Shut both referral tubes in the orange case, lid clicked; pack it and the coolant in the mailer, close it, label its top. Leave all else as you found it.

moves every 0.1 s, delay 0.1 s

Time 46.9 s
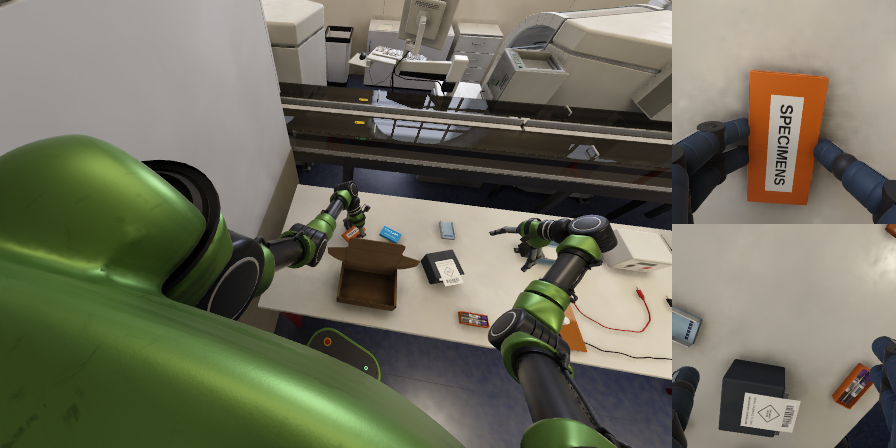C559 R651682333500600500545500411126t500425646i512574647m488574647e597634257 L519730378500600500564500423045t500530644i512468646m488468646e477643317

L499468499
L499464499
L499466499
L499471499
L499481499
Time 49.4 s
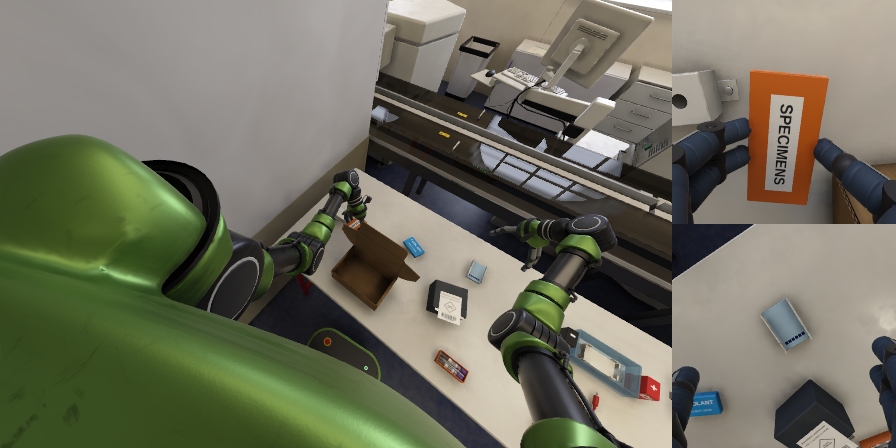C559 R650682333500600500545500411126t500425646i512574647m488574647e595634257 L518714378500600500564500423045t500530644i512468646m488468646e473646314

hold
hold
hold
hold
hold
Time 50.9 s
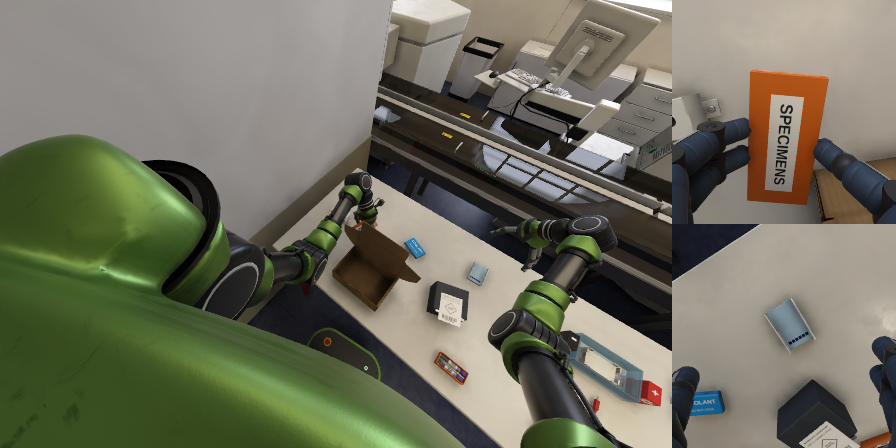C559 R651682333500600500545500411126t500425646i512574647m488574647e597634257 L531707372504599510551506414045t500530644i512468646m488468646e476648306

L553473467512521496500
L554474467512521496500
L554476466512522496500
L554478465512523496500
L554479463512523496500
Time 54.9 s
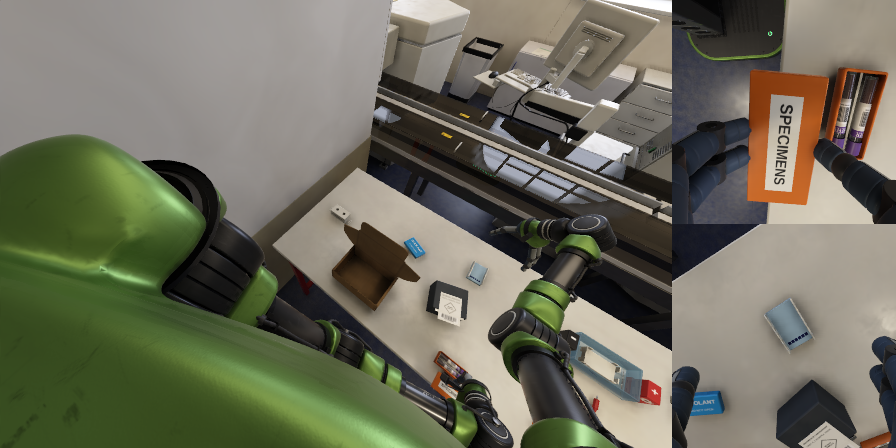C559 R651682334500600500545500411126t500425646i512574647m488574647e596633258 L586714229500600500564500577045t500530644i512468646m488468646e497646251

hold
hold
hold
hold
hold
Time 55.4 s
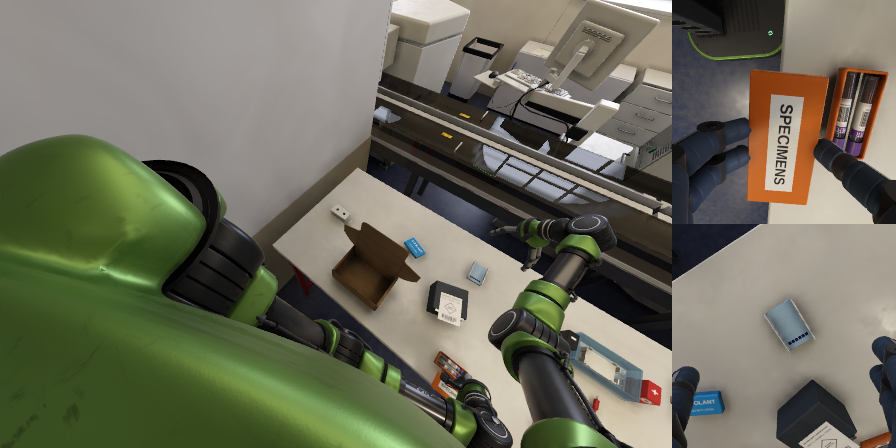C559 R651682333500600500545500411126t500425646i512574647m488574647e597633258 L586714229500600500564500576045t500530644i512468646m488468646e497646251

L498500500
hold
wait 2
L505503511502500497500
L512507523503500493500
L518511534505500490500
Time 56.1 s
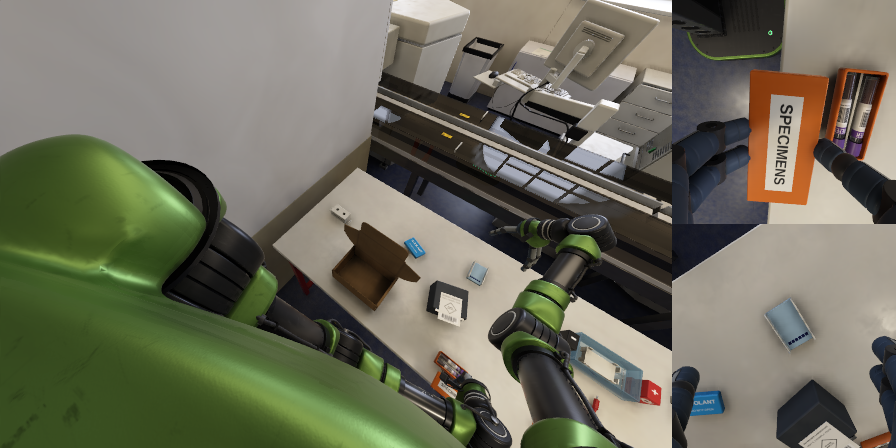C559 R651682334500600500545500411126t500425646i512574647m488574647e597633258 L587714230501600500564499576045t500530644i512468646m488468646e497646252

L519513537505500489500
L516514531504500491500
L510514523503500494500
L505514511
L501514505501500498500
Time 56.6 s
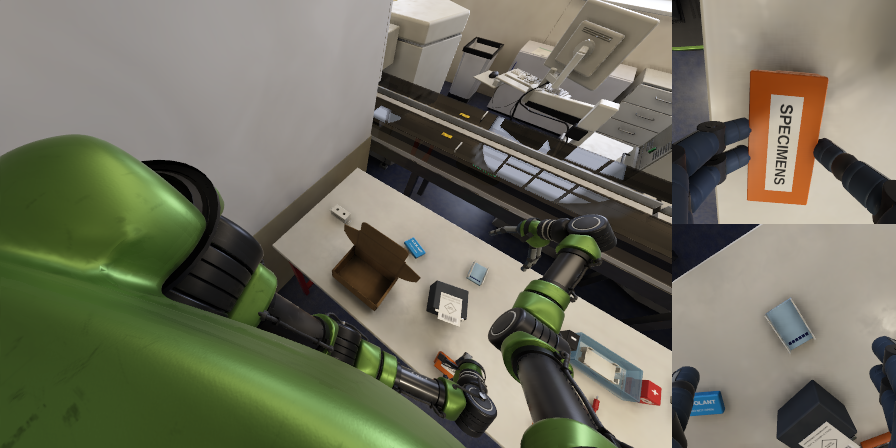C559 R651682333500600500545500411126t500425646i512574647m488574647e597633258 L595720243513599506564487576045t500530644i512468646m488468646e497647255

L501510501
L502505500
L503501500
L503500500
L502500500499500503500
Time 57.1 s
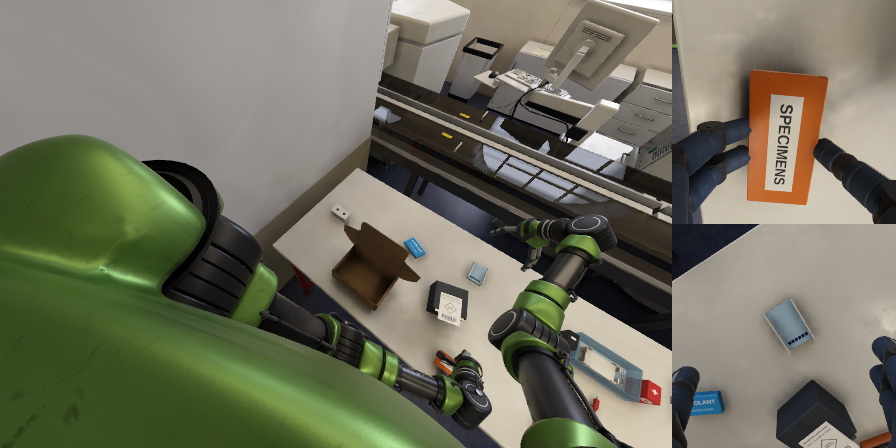C559 R651682333500600500545500411126t500425646i512574647m488574647e597634258 L596724244515599507563485576045t500530644i512468646m488468646e499646255

L502500500497500506500
L502500500496500508500
L501501501496500509500
L501501501496500508500
L500503501497500507500
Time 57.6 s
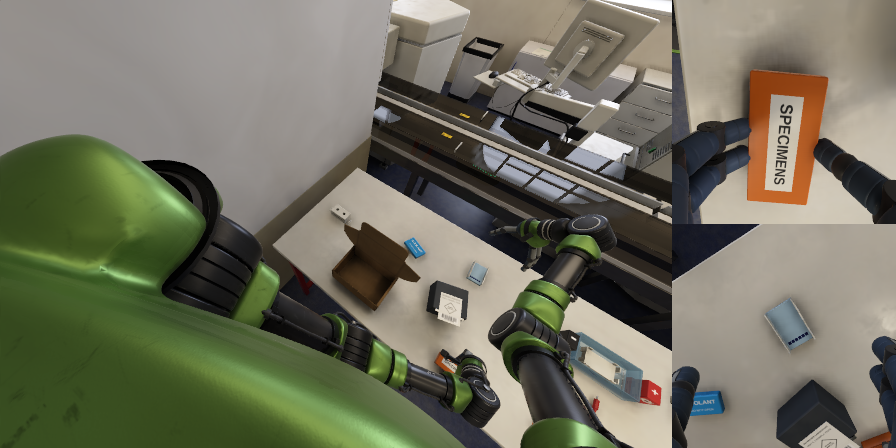C559 R651682333500600500545500411126t500425646i512574647m488574647e597633258 L597724244508600504564492576045t500530644i512468646m488468646e504644255

L499504500
L498504500
hold
hold
hold
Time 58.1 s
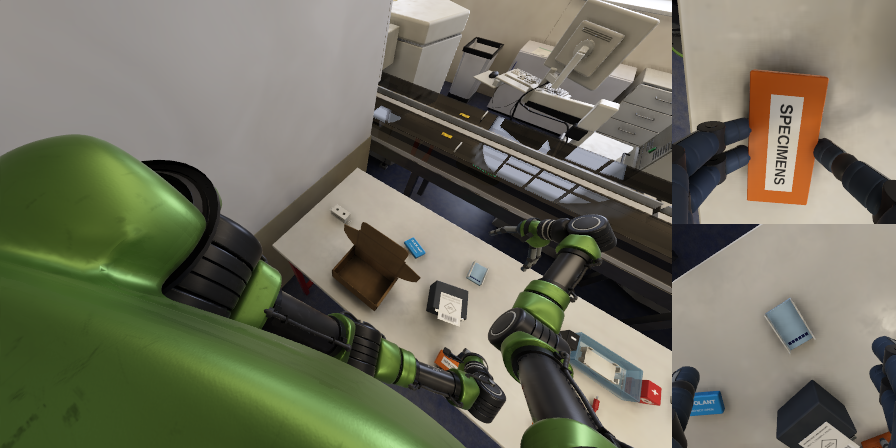C559 R651682333500600500545500411126t500425646i512574647m488574647e596634258 L597726245500600501564499576045t500530644i512468646m488468646e507641255

hold
Lt500474492
L499501499
L499503499
L499506499
L499508500
L498509500
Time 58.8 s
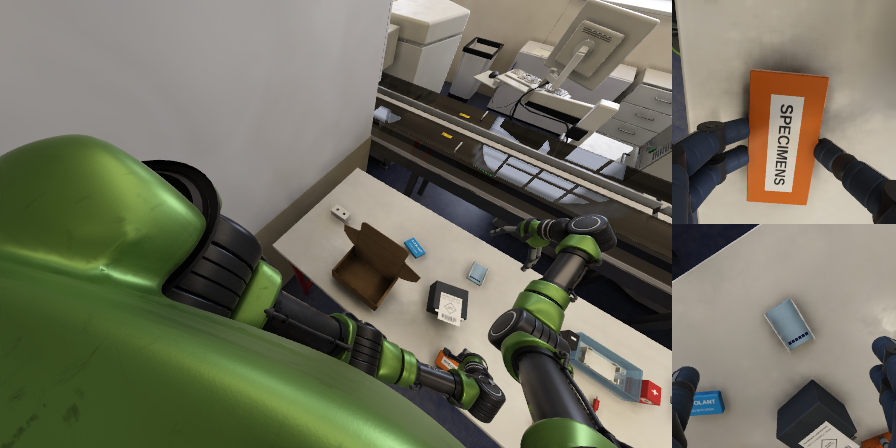C559 R651682333500600500545500411126t500425646i512574647m488574647e597634258 L598727245500600500565499576045t500530644i512468646m488468646e508641254

L498510500500500500500
L498510500
L498511500t500473491i500522495m500522495
hold
hold
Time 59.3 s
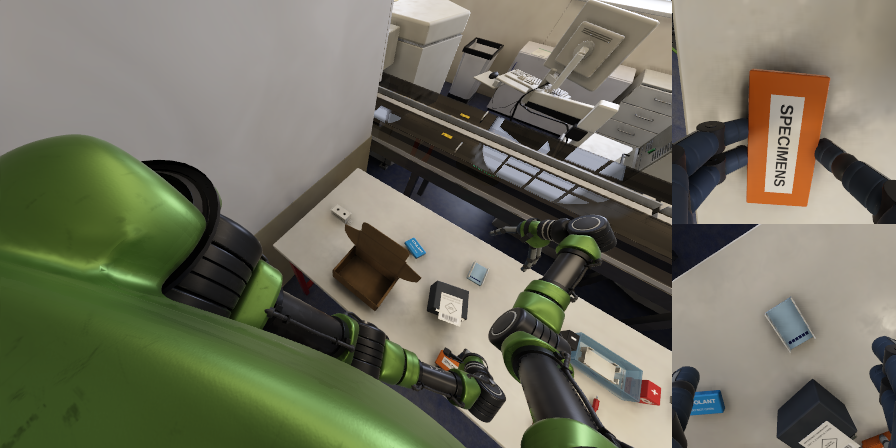C559 R652682333500600500545500411126t500425646i512574647m488574647e598633258 L599728245501600500565500576045t500530644i512468646m488468646e511640254

hold
L497496500
L495482500501500500500
L486466495504500498500
R497499500 L475453490508500496500
R486503504 L456457486512500493500
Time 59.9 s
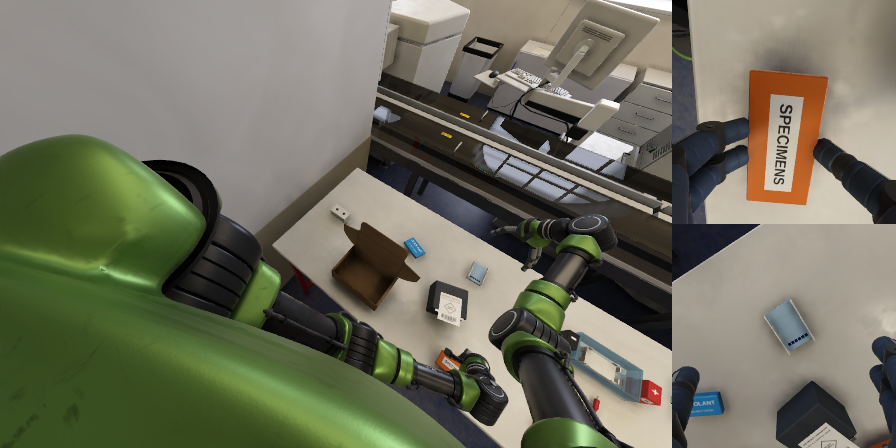C559 R651682333500600500545500411126t500425646i512574647m488574647e596633258 L595721244501600502565498576045t500530644i512468646m488468646e505642255

R473510508 L442466487514500491500
R461518514 L433479496513500491500
R453524518 L431487509511501492500
R448527521 L433493523508501494500
R446530522 L437495533505501495500
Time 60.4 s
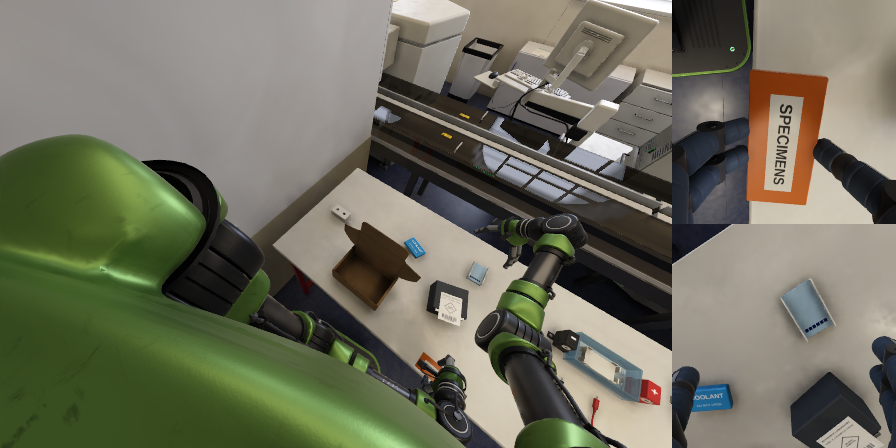C559 R639688339500600500545500411126t500425646i512574647m488574647e591637258 L573710243513597519564477573045t500530644i512468646m488468646e481654259

R444530522 L442494540503501496500
R443529522 L446492545501501497500
R442529521 L451489550500501499500
R442529521 L456487554498501501500
R442529520 L463486558496500503500
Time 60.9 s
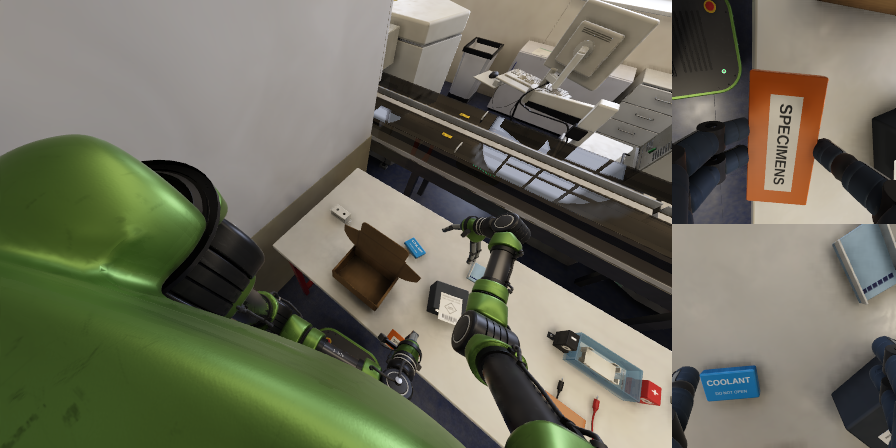C559 R616701348500600499545499411126t500425646i512574647m488574647e580642258 L550706261518596521564472572045t500530644i512468646m488468646e453658272

R443528520 L469486561495500505500
R446527518 L475486564494499506500
R451524517 L480488566494499507500
R460520513 L483492567493498507500
R469515510501499500500 L486496567493498507500
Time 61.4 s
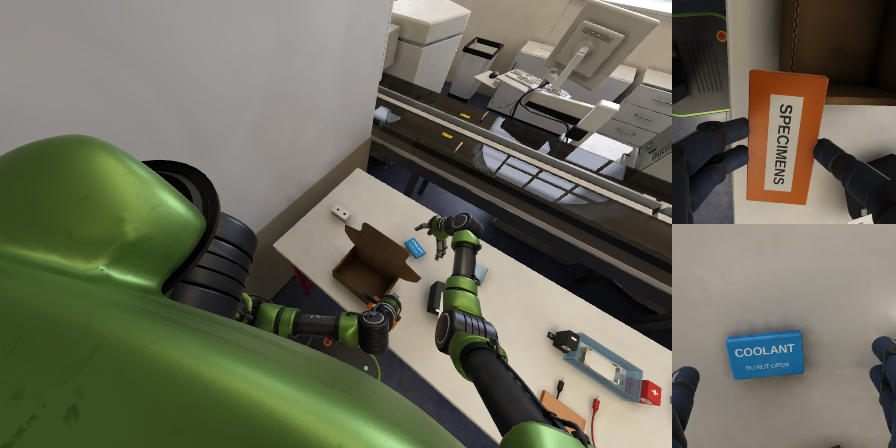C559 R593713356500600499545499411126t500425646i512574647m488574647e571643260 L538701287510599512565484574045t500530644i512468646m488468646e435655272

R482509505 L487501565493499506500
R491503502 L489505561493499506500
L491507550494499505500
L493507538496499504500
L496504522
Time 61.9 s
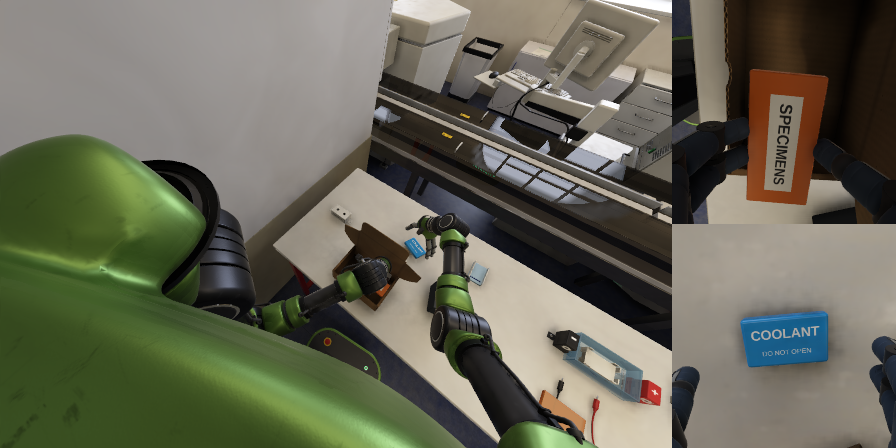C559 R587716358500600500545500411126t500425646i512574647m488574647e568643262 L533702313501600501565498576045t500530644i512468646m488468646e441656263

hold
hold
hold
hold
hold
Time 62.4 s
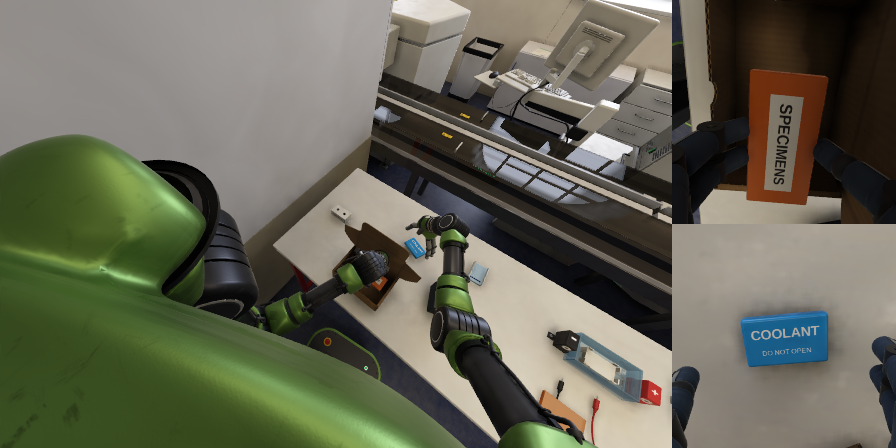C559 R587716358500600500545500411126t500425646i512574647m488574647e568643262 L532703317500600500564500577045t500530644i512468646m488468646e444657263

hold
hold
R500499500 L501500499
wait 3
L501513498
L501527497499501500500
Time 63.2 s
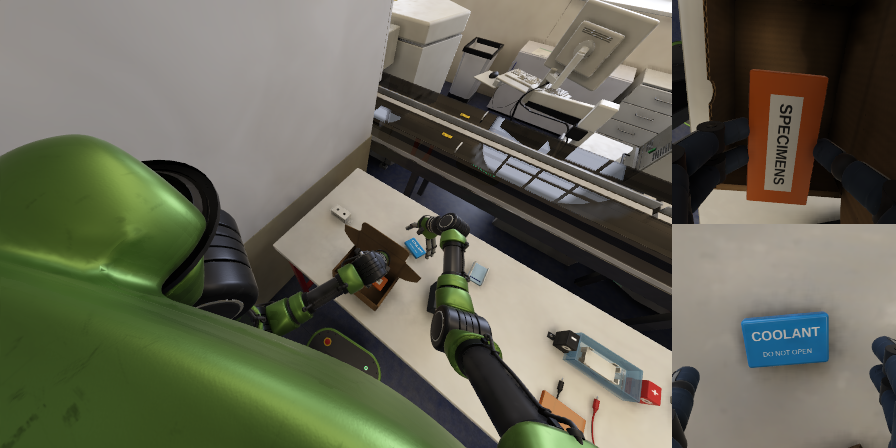C559 R587716359500600500545500411126t500425646i512574647m488574647e568643262 L532704317500600500564500577045t500530644i512468646m488468646e444657264

L501542497
L500547498
L500542498500500500500
L499533499
L499523499
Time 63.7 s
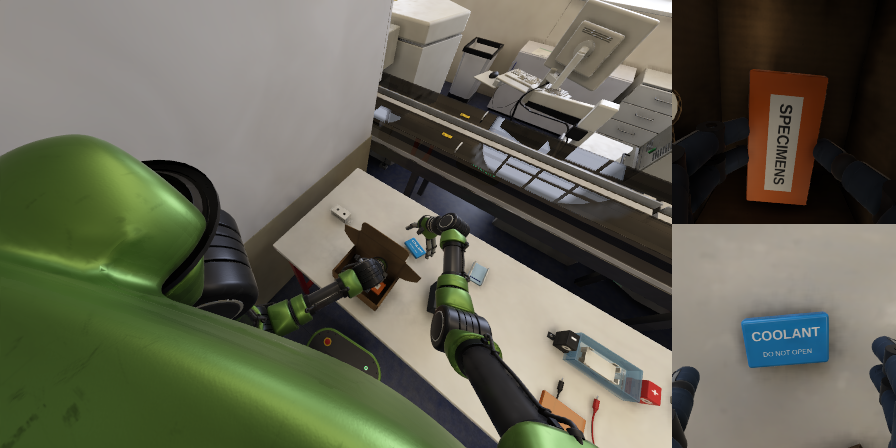C559 R587716359500600500545500411126t500425646i512574647m488574647e568643262 L533719316500600499565501576045t500530644i512468646m488468646e445657264

L499517499
hold
L500504499
hold
Li500523493m500523493
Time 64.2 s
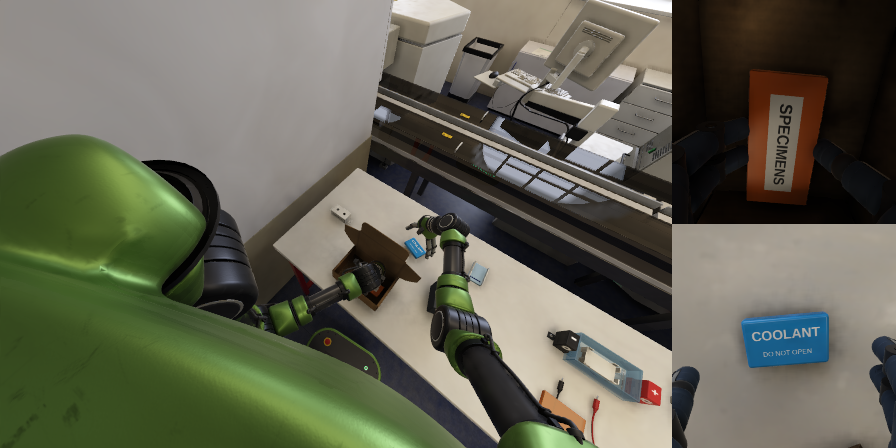C559 R587716359500600500545500411126t500425646i512574647m488574647e568643262 L533726316500600499565501576045t500530644i512468646m488468646e445657264

hold
hold
L500500499t500486497i500512498m500512498
L500498499t500499500i500500501m500500501
L500487499t500501500i500498500m500498500
L500473499t500502500i500497500m500497500
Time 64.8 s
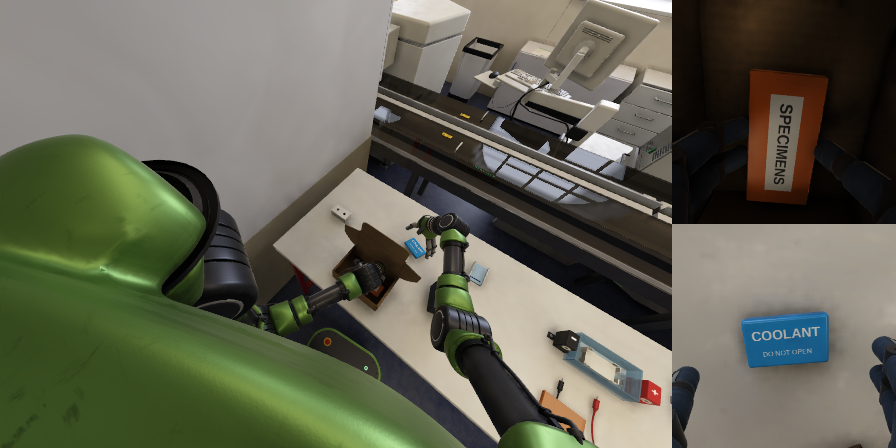C559 R587716359500600500545500411126t500425646i512574647m488574647e568643262 L533726317500600499565501576046t500531645i512467647m488467647e445657264

L500456499t500503500i500497500m500497500
L498445498t500507500i500495500m500495500
L492444491i500496500m500496500
L486450483t500505501
L482463478i500499500m500499500
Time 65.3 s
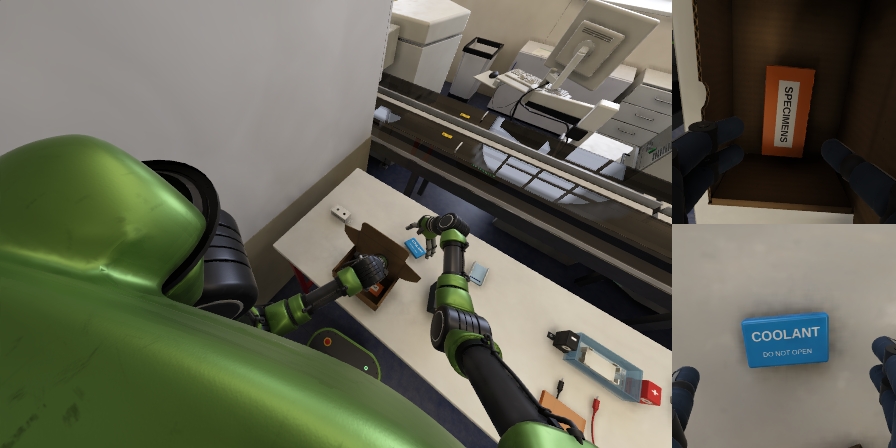C559 R587716359500600500545500411126t500425646i512574647m488574647e568643262 L531707315500600500565500576059t500538645i512461647m488461647e444657263

L482476479
L488487485t500501500
hold
hold
L500500499
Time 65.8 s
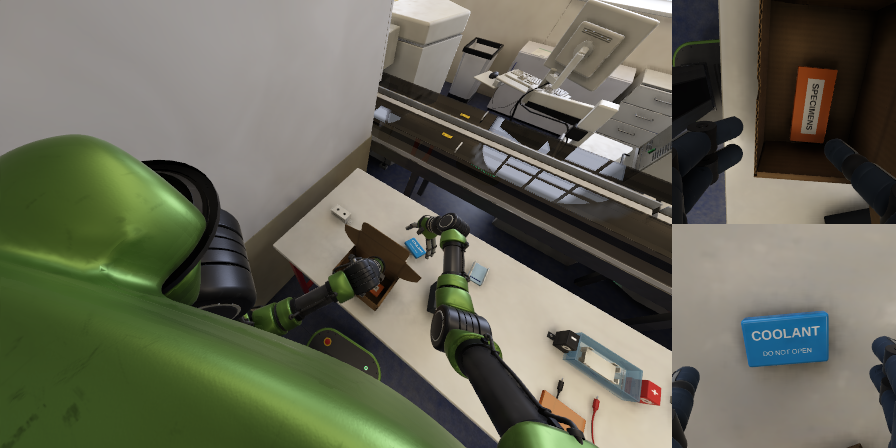C559 R587716359500600500545500411126t500425646i512574647m488574647e568643262 L526699309500600500565500576062t500540645i512461647m488461647e437655261

hold
hold
R500510498t500508500i500492500m500492500
R501521498500501500500t500512500i500488500m500488500
R501529498t500511500i500489500m500489500
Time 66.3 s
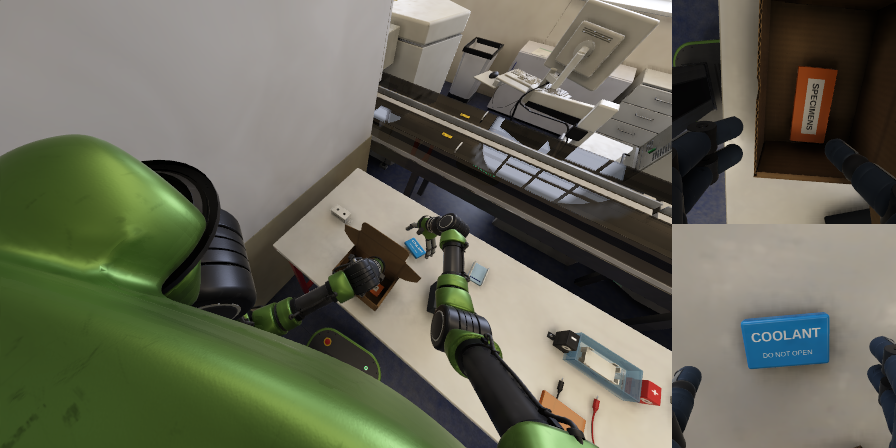C559 R587716359500600500546500411126t500427646i512572647m488572647e568642262 L526699309500600500565501576062t500540645i512461647m488461647e437655261

R501528499t500510499i500490499m500490499
R501525498t500511500i500489500m500489500
R500521498t500511500i500489500m500489500
R500513498t500512500i500488500m500488500
Rt500501500i500499500m500499500
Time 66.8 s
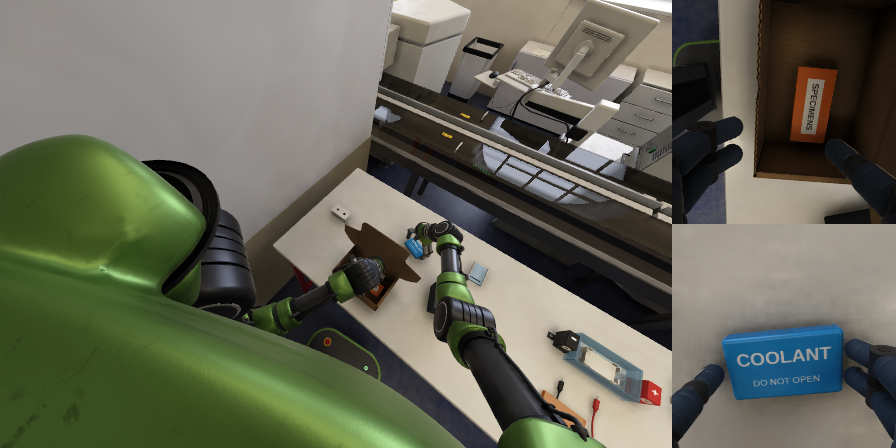C559 R587728358500600500545500411092t500445646i512554647m488554647e570639266 L526699309500600499565501576062t500540645i512461647m488461647e437655261

Rt500506500i500496500m500496500
Rt500513500i500491500m500491500
Rt500518500i500487500m500487500
hold
Rt500519499i500485500m500485500
Rm500484500
R500500499
Ri500484500
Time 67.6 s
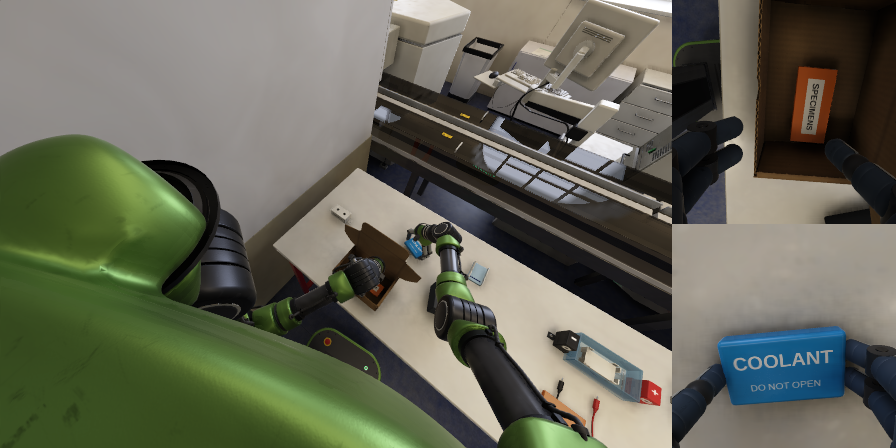C559 R587730358500600500545500411085t500449645i512551647m488551647e570639267 L526699309500600499565501576062t500540645i512461647m488461647e437655261

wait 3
R500498499
R500489499
R500478499
R500467499
R499464498
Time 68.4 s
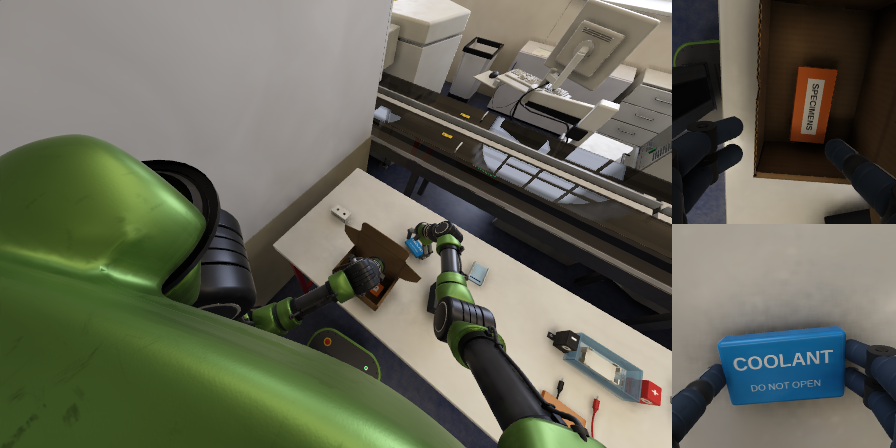C559 R587727358500600500545500411084t500449645i512551647m488551647e569640266 L526699309500600499565501576062t500540645i512461647m488461647e437655261

R499465499
R499471499
R500481499
R500491499
R500497499
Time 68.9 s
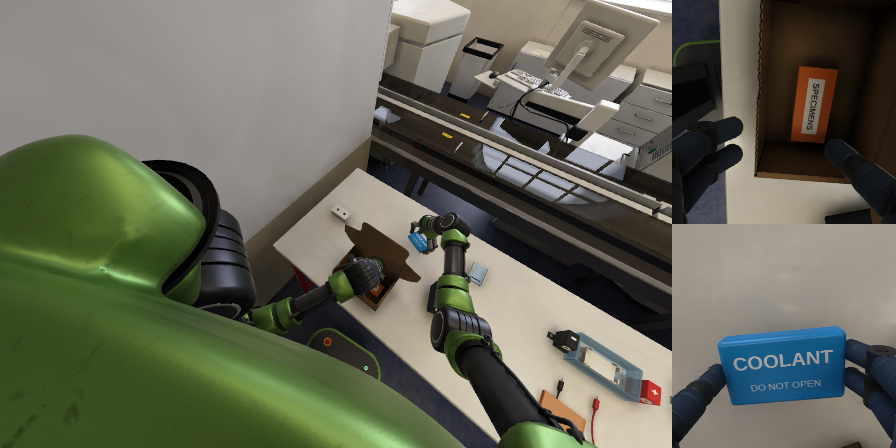C559 R587715358500600500545500411084t500449645i512551647m488551647e568643262 L526699309500600500565500576062t500540645i512461647m488461647e437655261

hold
hold
R502494489501490497500 L492495508499495498500t500496500i500504500m500504500
R506489479502480493500 L483490519498490496500t500492500i500507500m500507500
R511483465503468488500 L472485532496485493500t500492499i500506499m500506499
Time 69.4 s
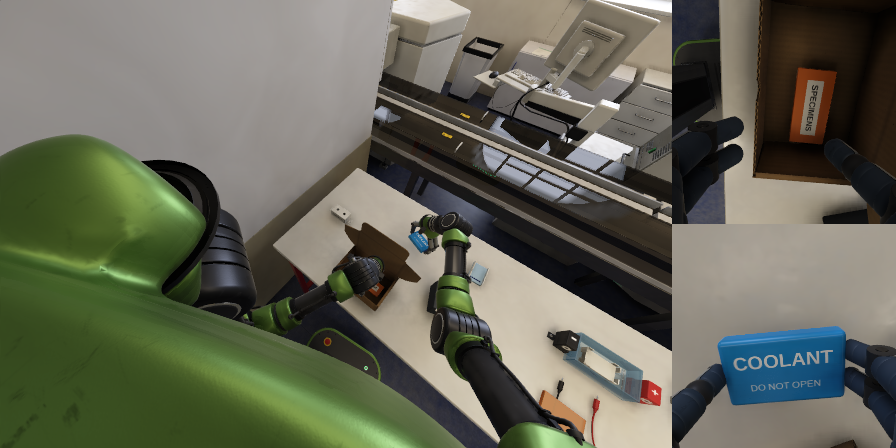C559 R588713357502600500549499413084t500449645i512551647m488551647e568643261 L525698310501600499563500578059t500539645i512462647m488462647e436655261

R513478457504460485500 L466481540494481492500t500498500i500503500m500503500
R514476451505455483500 L461479545493479490500t500495500i500505500m500505500
R514477448505452482500 L458478547493477490500
R513479447505452481500 L456478548494477489500t500498500i500502500m500502500
R511481447504452481500 L456479548494477488500t500489497i500509498m500509498
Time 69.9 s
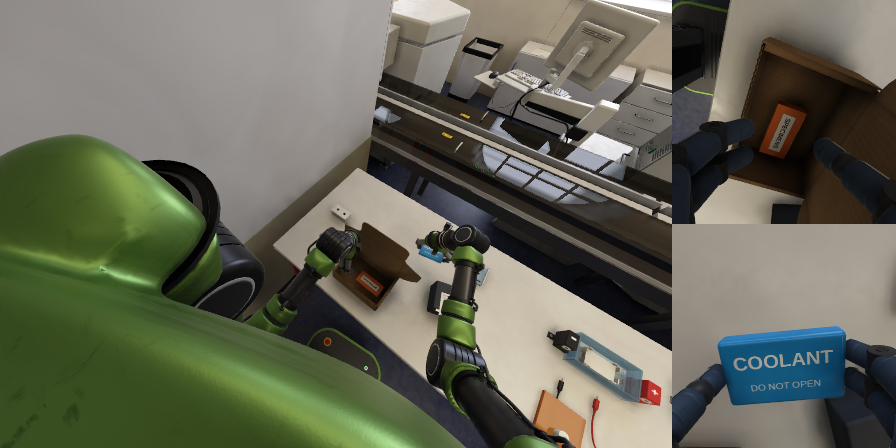C559 R594704339521597515589488456084t500449645i512551647m488551647e565651245 L511690328516598491538502592043t500530645i512470647m488470647e441654252

R507484447504452480500 L457481549496478487500t500499500i500502500m500502500
R503487447504452479500 L460483551497478485500t500494499i500505499m500505499
R497491447504452479500 L465485555499478483500t500504502i500498501m500498501
R493492448503452479500 L470488558501479481500t500503501
R487494449502452479500 L476490558503481481500
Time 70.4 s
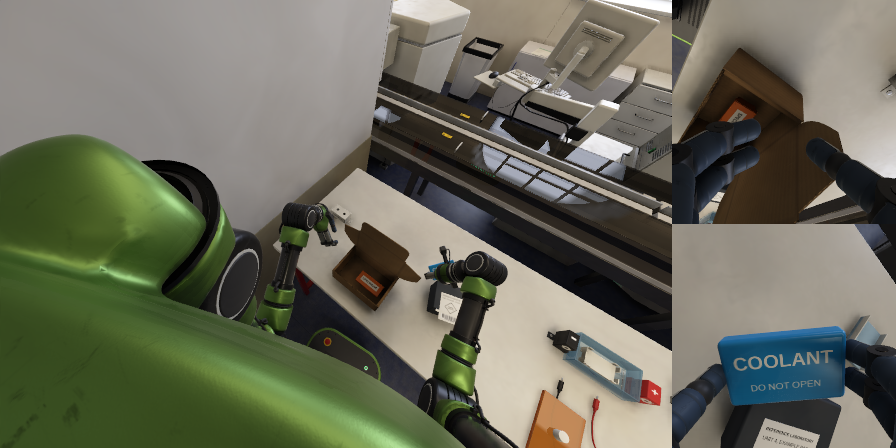C559 R596698317529587541589460520084t500449645i512551647m488551647e558657225 L494682350540592495507503600036t500526645i512474646m488474646e453656254

R482495451502452480500 L481492554503483482500
R478496453501452480500 L486494544503486485500
R475496456500453481500 L490495533502490489500
R475497463499457483500 L494497519502494494500
R476497470499462486500 L497498509501497497500
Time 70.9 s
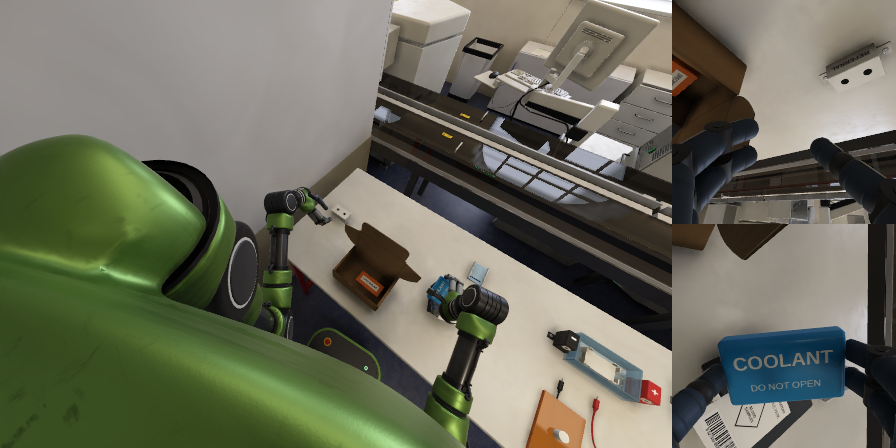C559 R589696300519579559547440564084t500449645i512551647m488551647e547657203 L488680370559581507487501599039t500529645i512472647m488472647e458658265

R481498479499470489500
R486499485499478492500
R492499491499488495500
hold
hold
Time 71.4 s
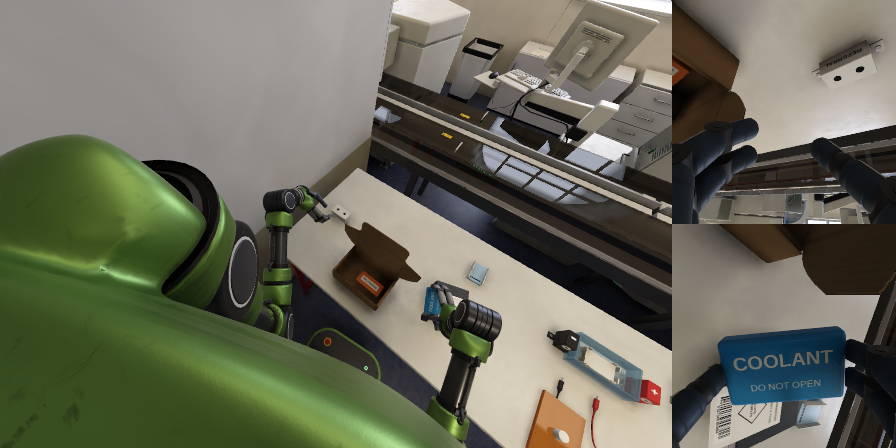C559 R581695291505578563506437577084t500449645i512551647m488551647e542655193 L488679373561579509484500599039t500529645i512472647m488472647e458658267

hold
R496499497500495498500
R492499495499488496500
R486499492499480493500
R482499490498472491500
R475499491496464488500
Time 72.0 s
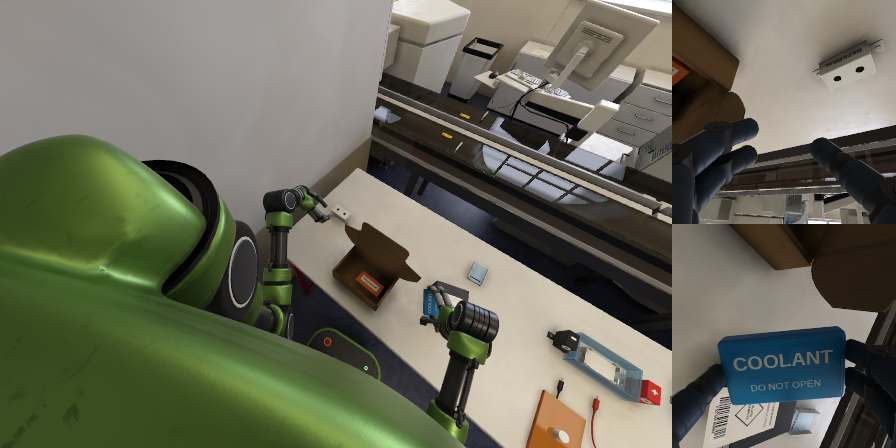C559 R579695290501578563494438578084t500449645i512551647m488551647e542654191 L488679372561579509484500599039t500529645i512472647m488472647e458658266

R469499495495457485500
R464499504494453483500
R461500512494451483500
R457501521494451484500 L500499499
R453501527494451484500
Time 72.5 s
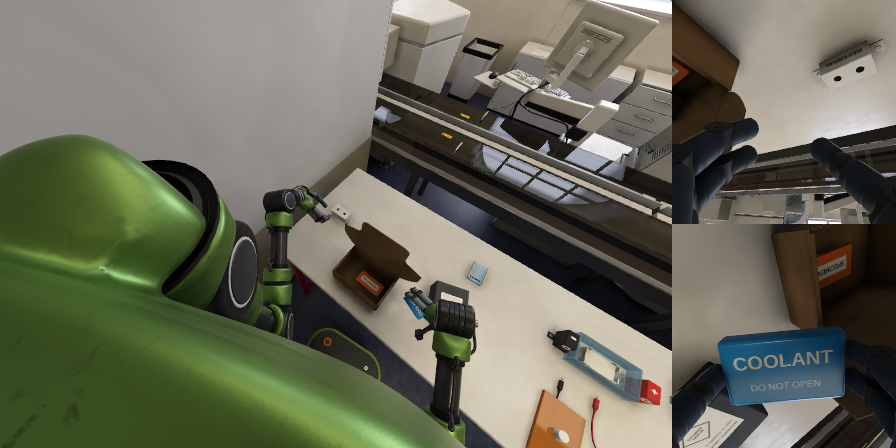C559 R566695289483584551438450561084t500449645i512551647m488551647e547654188 L488679373561579510484500599039t500529645i512472647m488472647e458658267

R448503533494451484500
R445504537495451483500
R444506541495452483500
R444507543494452482500
R445508546494452482500
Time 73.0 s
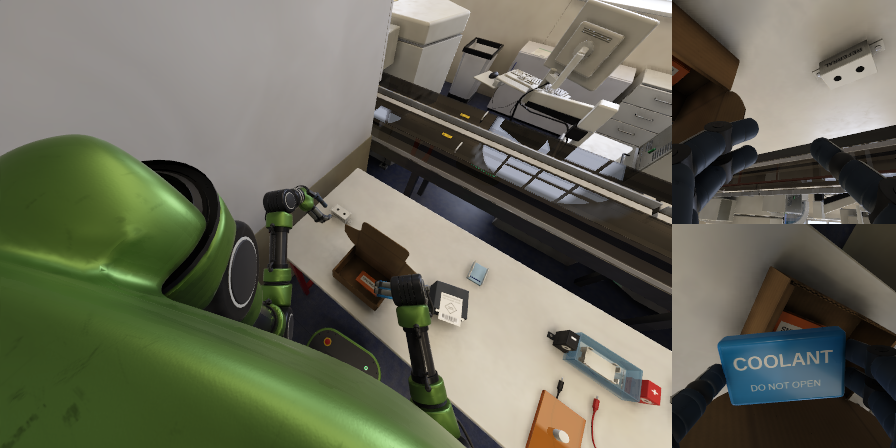C559 R544697303476593527403474504084t500449645i512551647m488551647e554657205 L488679372561579509484500599039t500529645i512472647m488472647e457658266

R447509547493452482500
R450509546494455483500
R455509543494458484500
R463508536495465487500
R473506527496474490500
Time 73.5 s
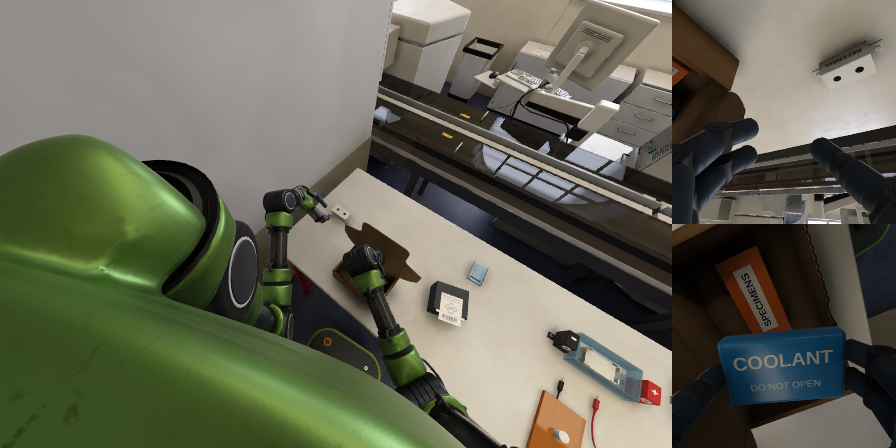C559 R522702322491600505419496442084t500449645i512551647m488551647e546656230 L488679372561579509484500599039t500529645i512472647m488472647e458658266

R485503515498485494500
R494501506500493498500
hold
hold
hold
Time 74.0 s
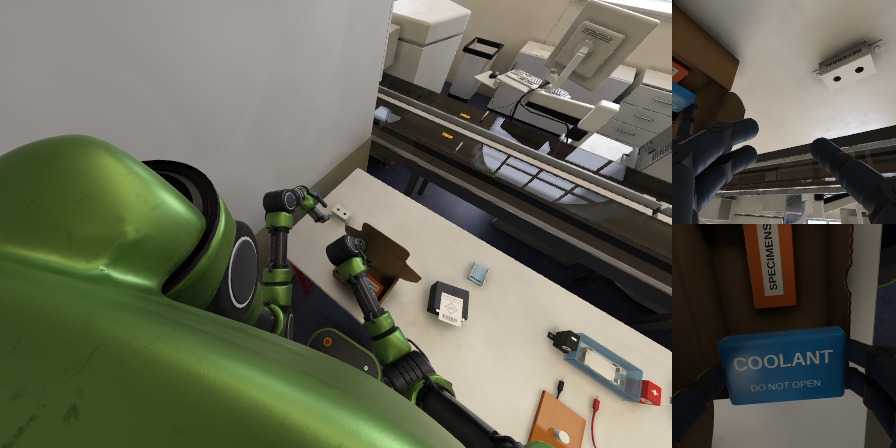C559 R515703329500600500435500424084t500449645i512551647m488551647e541654238 L488679372561579509484500599039t500529645i512472647m488472647e458658266

hold
hold
R501510500
R503522501
R504536501
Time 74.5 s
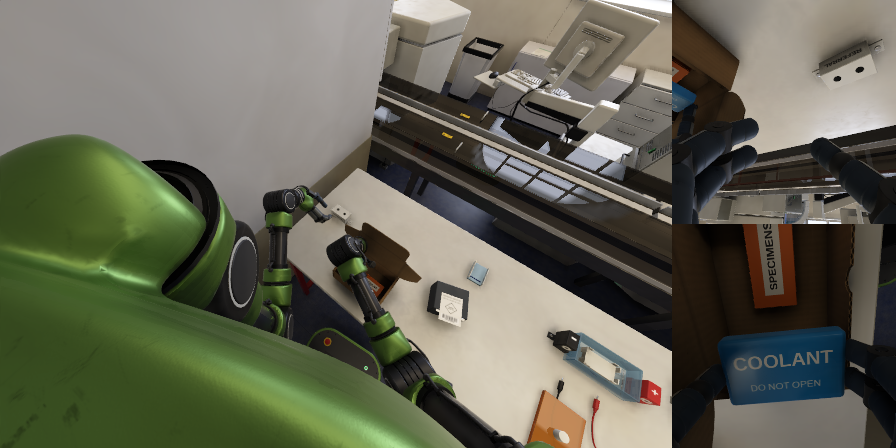C559 R515704330500600500435500424084t500449645i512551647m488551647e541654238 L488679372561579509484500599039t500529645i512472647m488472647e458658266

R504543502
R503544501
R501539500
R500530499
R500521498
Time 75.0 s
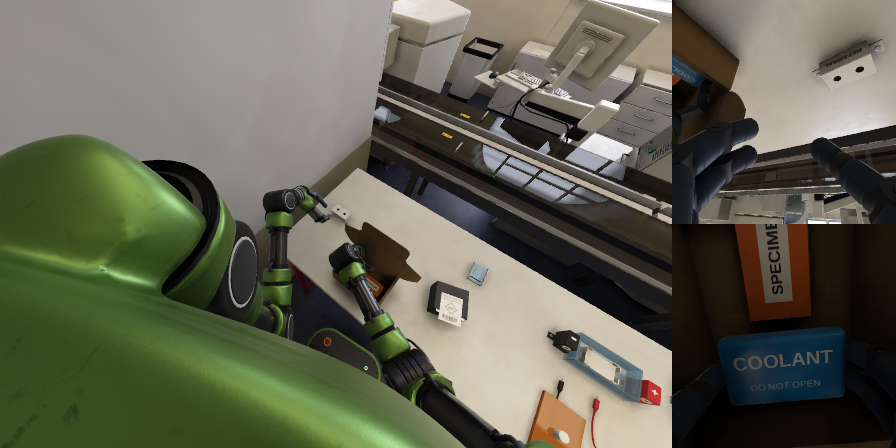C559 R516719331500600500435500424084t500449645i512551647m488551647e541653239 L488679372561579509484500599039t500529645i512472647m488472647e458658266

R500515498
R500512498
R500508498
hold
R500501499
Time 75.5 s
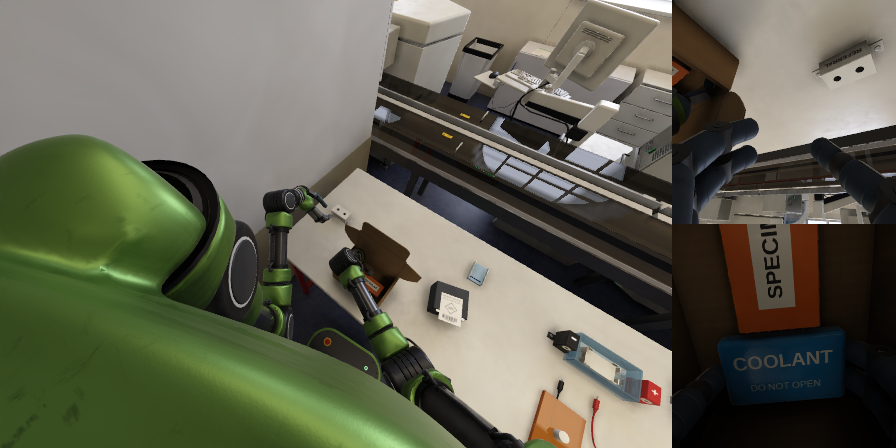C559 R516728331500600500435500424084t500449645i512551647m488551647e540653240 L488679372561579509484500599039t500529645i512472647m488472647e458658266

hold
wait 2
R501499499t500509500i500492500m500492500
R501498499500499500500t500501500i500500501m500500501
R501489499t500499500i500502500m500502500
R501477499t500497500i500503500m500503500
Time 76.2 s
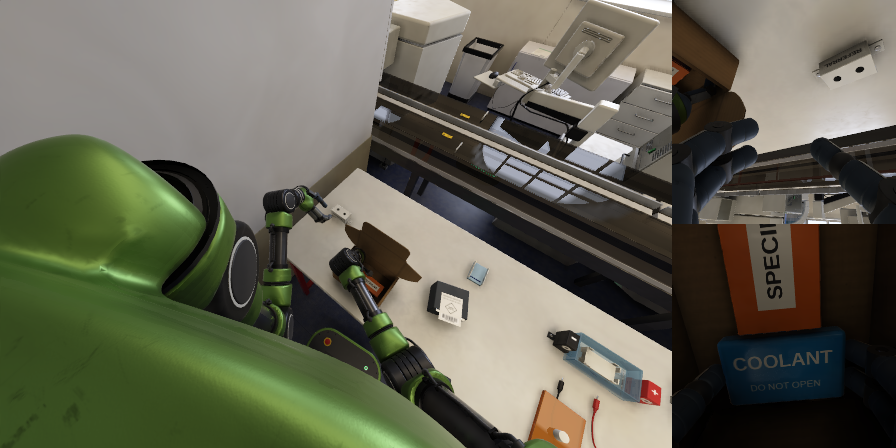C559 R516729331500600500435500424086t500448645i512551647m488551647e540653241 L488679372561579509484500599039t500529645i512472647m488472647e458658266

R500463499t500496500i500504500m500504500
R500455498
R499448497t500497500i500504500m500504500
R498446495t500497499i500503499
R492453488t500498500i500501500m500501500
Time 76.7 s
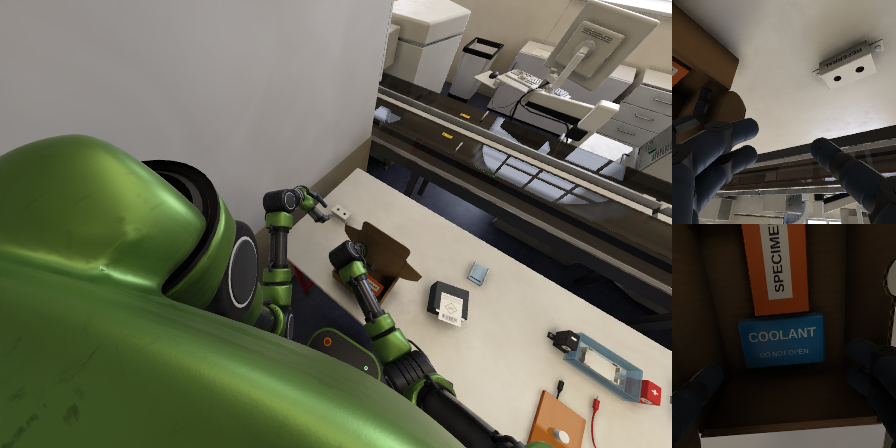C559 R516712331500600501436500423095t500444645i512556647m488556647e541654238 L488679372561579509484500599039t500529645i512472647m488472647e458658266

R486463481t500499500m500499500
R483475478i500499500
R485483480
R490491487
hold
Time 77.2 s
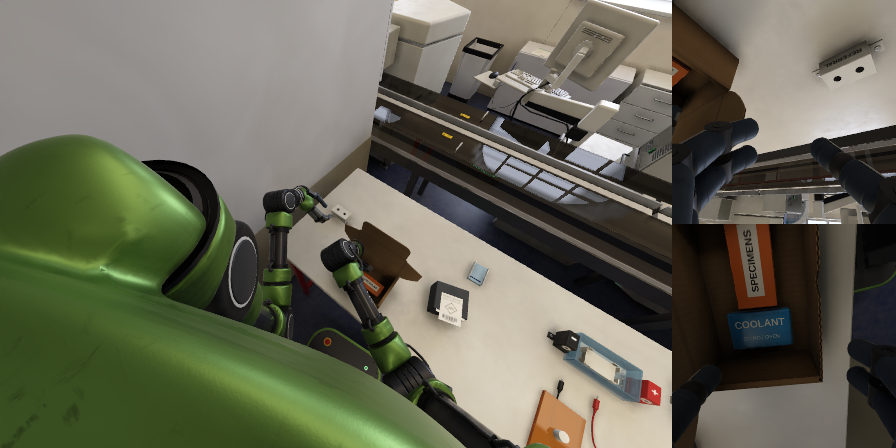C559 R511699324500600500436500423096t500443645i512556647m488556647e541655235 L488679372561579509484500599039t500529645i512472647m488472647e458658266

hold
hold
B499501499
B495505494
B487514484
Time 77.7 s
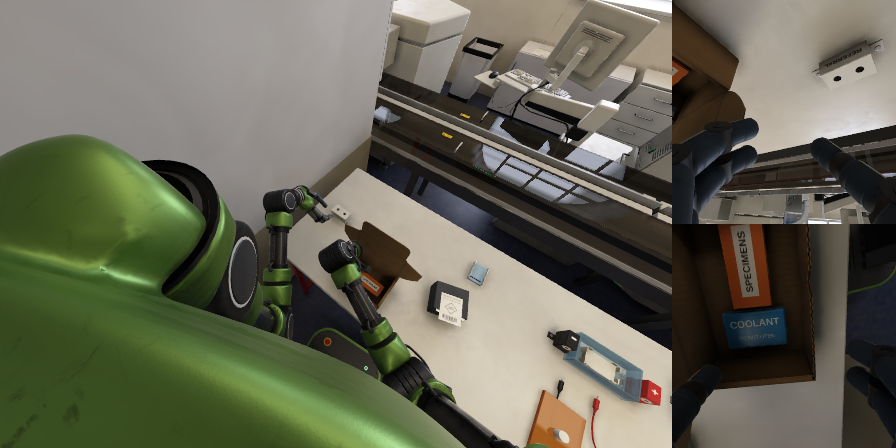C559 R510699323500600500436500423096t500443645i512555647m488556647e540655235 L488679372561579509484500599039t500529645i512472647m488472647e458658266

B478526472
R496499497500500499500 B469536462
R494498498 B463543455
B459547450
B459549448
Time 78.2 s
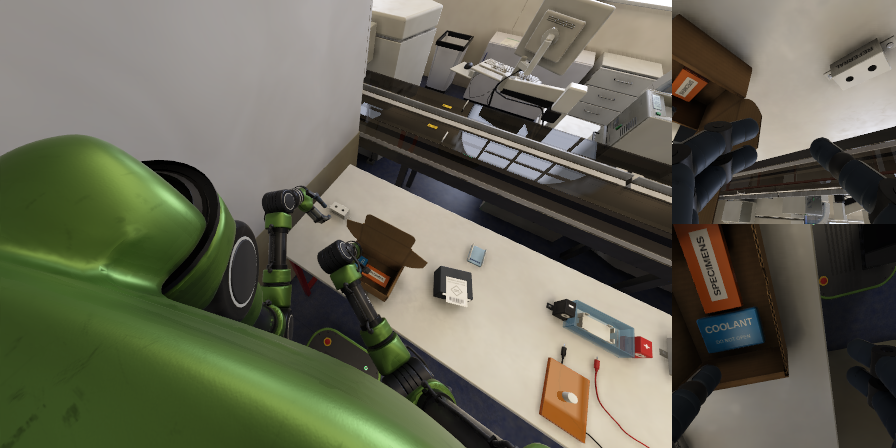C559 R509698323500600500436500423096t500443645i512555647m488556647e542655236 L487679372561579510484500599039t500529645i512472647m488472647e459658266

B460548450
B464543454
R503501501 B470536461
B477527470
B486517482
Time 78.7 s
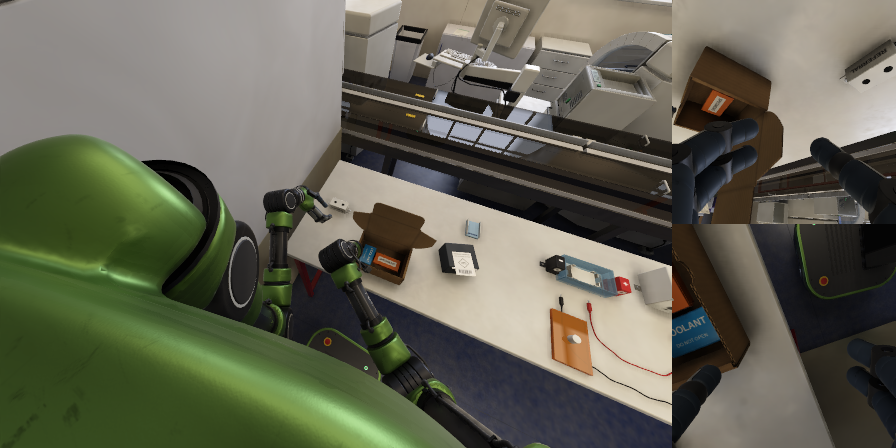C559 R511698323501600500436500423096t500443645i512555647m488556647e542655235 L489679373561579510484500599039t500529645i512472647m488472647e460658267

hold
hold
hold
hold
hold
